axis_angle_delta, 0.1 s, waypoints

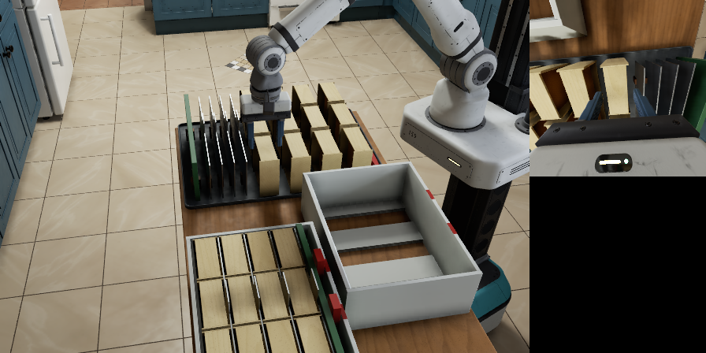R 639 -80 130, 0 0 -100, 93 -38 0, 56. Base. Camera 1212 848 876, -41 -67 -62, -85 53 0

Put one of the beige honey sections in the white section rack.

position: -0.1 0.1 -2.0; rotation: -0.03 -0.77 -0.64 0.3; gripper: 3.3
base: -0.1 0.0 0.0
